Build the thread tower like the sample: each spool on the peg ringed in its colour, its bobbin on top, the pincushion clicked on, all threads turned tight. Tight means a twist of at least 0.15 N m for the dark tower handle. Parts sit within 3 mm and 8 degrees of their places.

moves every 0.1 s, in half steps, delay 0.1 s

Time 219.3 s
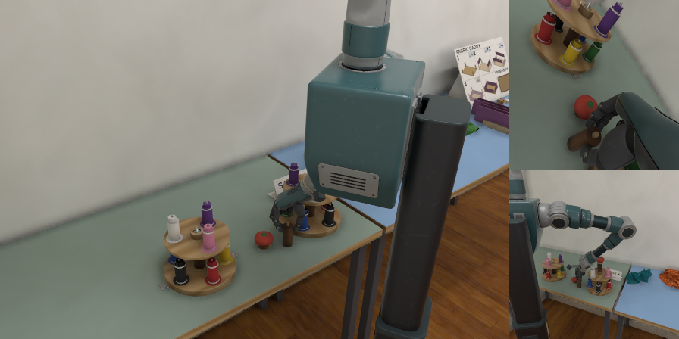C529 R523701528500600500401500516026t515525624i524565626m506566625r490540566l478539560e586594567

Rm500496500
Rt500506499i500496499m500499499r500500499
Rt501513497i499493499m500498498r500500497l501500498
Rt501512498m500499499
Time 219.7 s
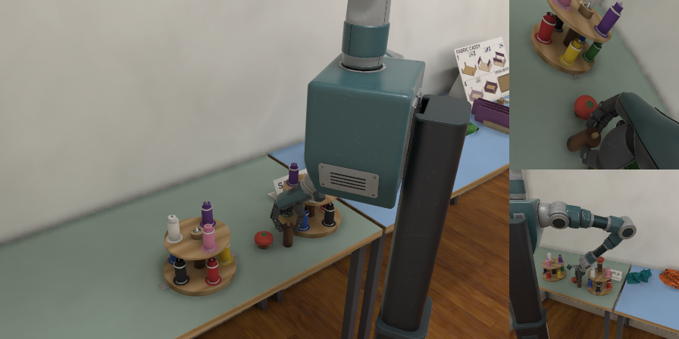C529 R523701528500600500401500516025t515524624i524565625m506564625r490540566l478539560e586594567

R500488498500498500500t501511498i499494499m500496499r500500497l501500497
R496472499t501512497i499492498m500495498r500500497l501500497
R482448501500492500500t501513497m500494498
R464426501500482500500i499491498m500494498r500500497l501500498
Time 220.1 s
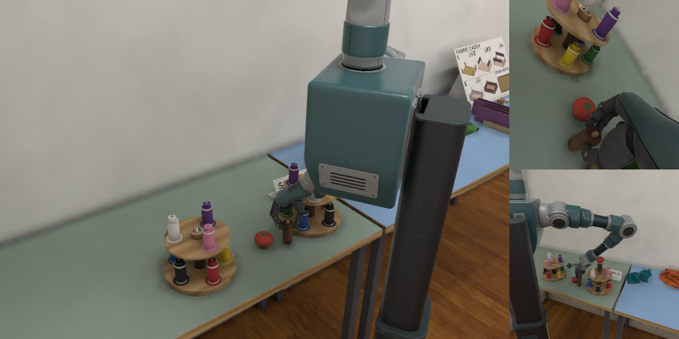C529 R522698528500600499401500515023t515526624i524564625m506564625r490540562l479539556e587592567

R444416502500472500500r500500497l500500498
R429420500500466500500t502514497l500500498
R421426498500462500500r500501497l500500498
R420430494500460500500
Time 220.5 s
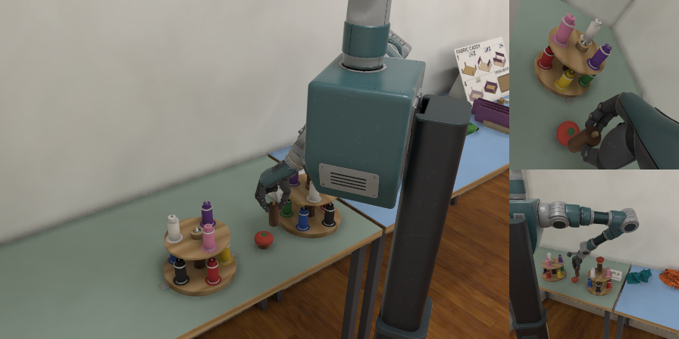C529 R510682529500600500400500495023t515526624i524564626m506564625r490540559l479539554e589584567

R421430487500458502500l500501498
R422428481500456502500
R422424475500454500500r500501499
R422420467500452500500
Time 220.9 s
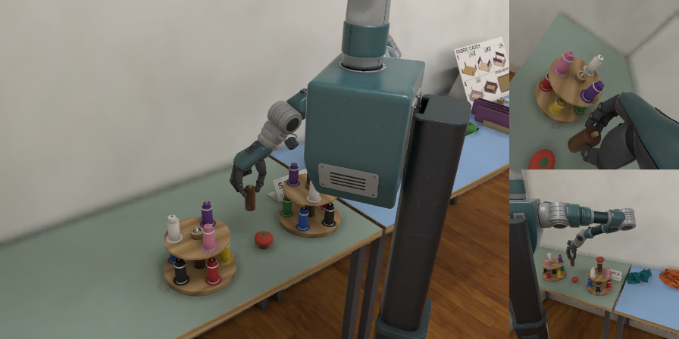C529 R494667527500600500406500465023t515526624i524564626m506564625r490541557l479540552e584585569

R425420459498452500500i498491497r500501499l500501499
R428428448498450500500t502515496r499501499e413502511
R429440442500450500500t502514496
R427468430500446500500t502516496i498490497m500494498r499501499l500501500
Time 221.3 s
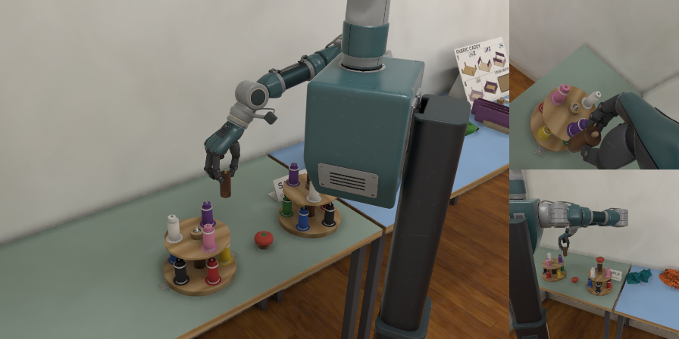C529 R478651518500600500424500435023t515526624i524564626m506564625r490542556l478541551e568586572

R427498420500444500500t503518495m500493497
R438534422500452500500t503520494i498488496m500492497
R456558434500462500500
R478562459500478500500
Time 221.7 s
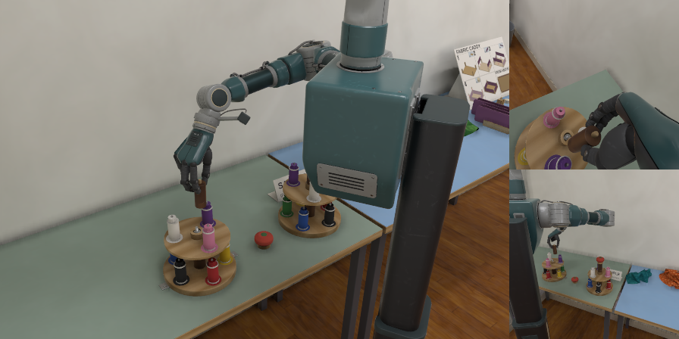C529 R463653503501600500453500412022t515526624i524564625m506563625r489543556l478542551e542591569

R493550481500490502500e476520487
R501528494
Rt502513497i498491497m500495498r500501500
hold
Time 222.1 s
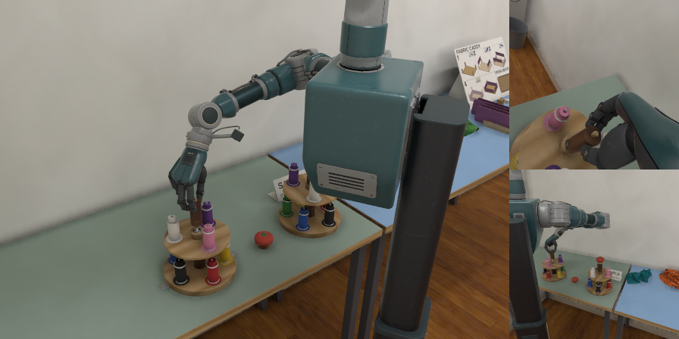C529 R461662500500600500459500409022t515527624i524564625m506563625r489543556l478542551e535596566

hold
hold
hold
R501502494
R499504492
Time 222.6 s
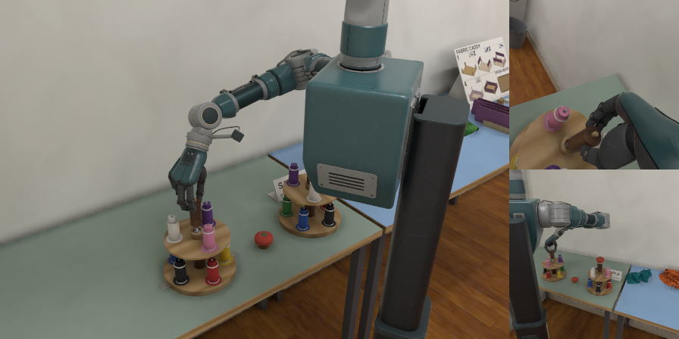C529 R461662500500600500459500409023t515526624i524564625m506563625r490543556l478542551e535596566

R499506492
R499506494
R501508496
R502510498
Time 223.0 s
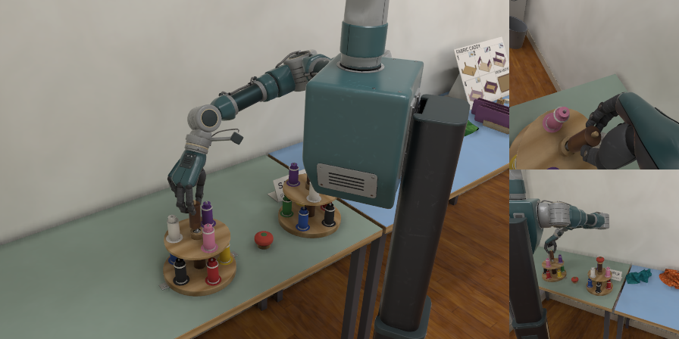C529 R461663499500600500459500409023t515526624i524564625m506563625r490543556l478542551e534597565

R504512497
R502512498
R502500498t502517495i499490497
R502498498t502519495i499489497m499494498
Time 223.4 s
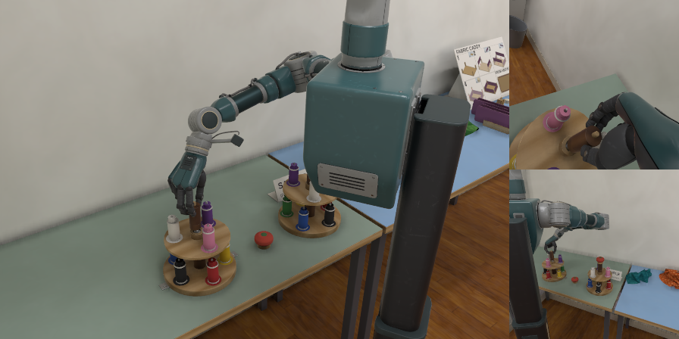C529 R461665499500600500459500409023t515526624i524564625m506563624r490543556l478542551e534598565

hold
hold
hold
hold
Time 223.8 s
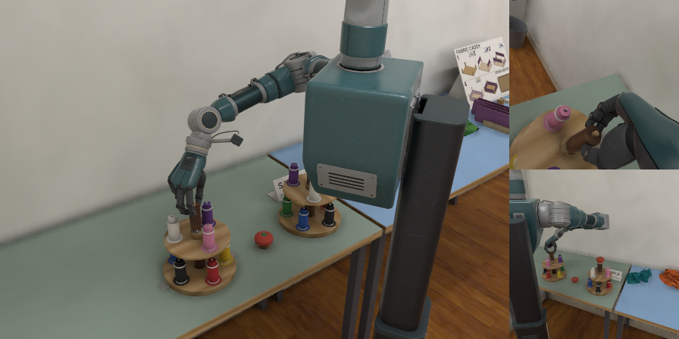C529 R461665499500600500459500409022t515527624i525564626m505563625r490543556l478542551e534598565

R501496496t503517495
R502486498t502513497i498490497m501496499
R502478498
R502482498
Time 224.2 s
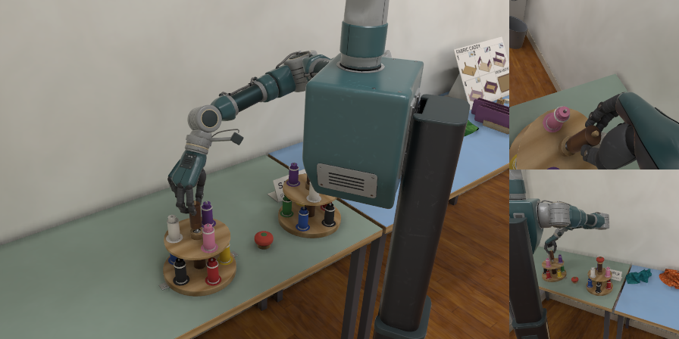C529 R461663499500600500459500409022t515526624i525564626m506563625r490543556l478542551e534597565

R501492496
hold
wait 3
R502504498
R502508498
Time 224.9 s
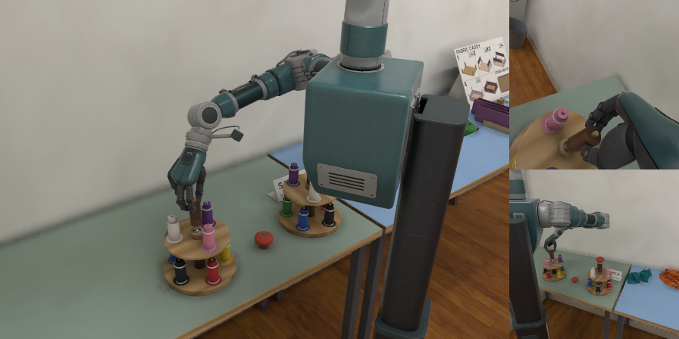C529 R461661499500600500459500409023t515526624i525564625m506564625r490543556l478542551e534596566

R502510498
R502510498
R502512498
R503512495
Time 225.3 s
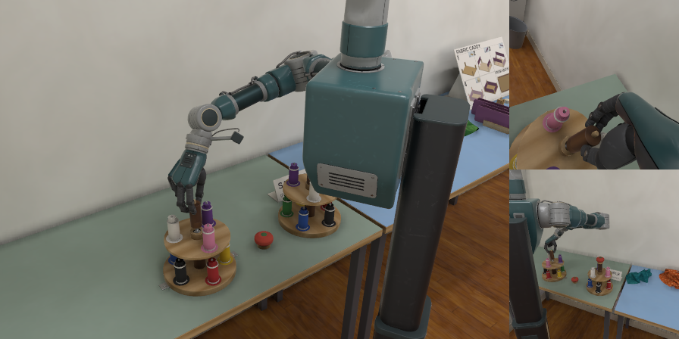C529 R461663499500600500459500409023t515526624i525564625m506564625r490543556l478542551e535597565

R503512495
R502510498
R500508498
hold
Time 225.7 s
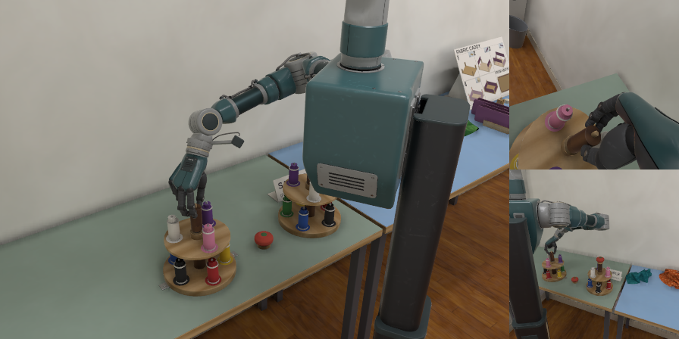C529 R461666499500600500459500409023t515526624i525564625m506564625r490543556l478542551e535599565

Rt504516496
Rt504518495i498490496m499495498
Rt504521494i497488496m499494498
R502502498500512498500
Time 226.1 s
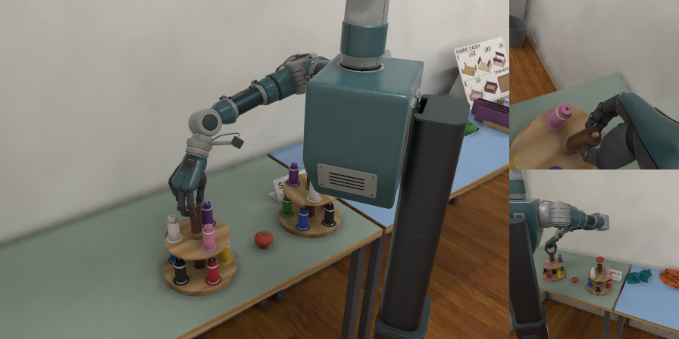C529 R461666499500600500459500409022t515526624i524563625m506563625r490543556l478542551e534599565

R502504500500528498500i498488496
R502504500502544500500
R502504498502552500500
R504504497500556500500
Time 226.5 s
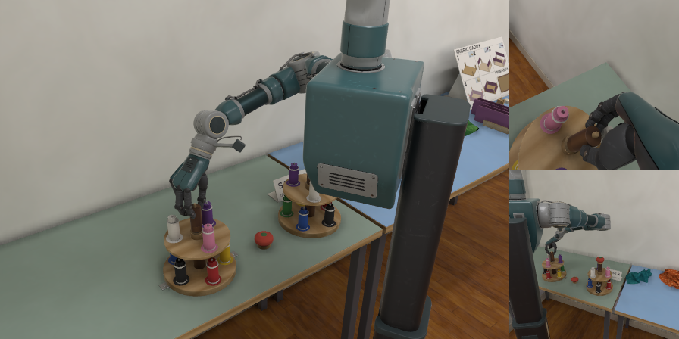C529 R461666499500600500440500420022t515526624i524563625m505562625r490543556l478542551e537598566

R504504497500558500500
R504504497500558500500
R503504495500558500500
R503504495502558500500e507530491
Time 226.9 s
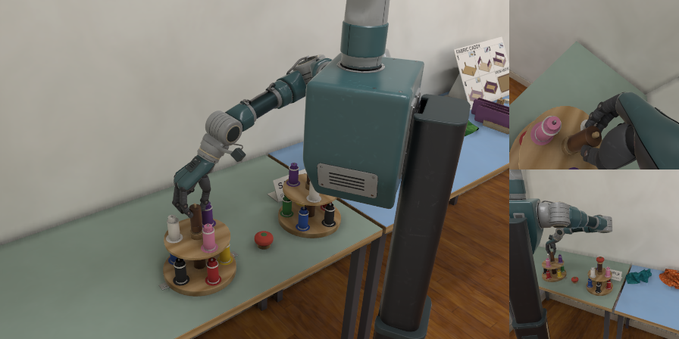C529 R461666500500600499413500450022t515526624i524563625m505563625r490543556l478542551e541601566

R501502496502558500500
R501500496500540500500
R501496496500518500500
R501494496
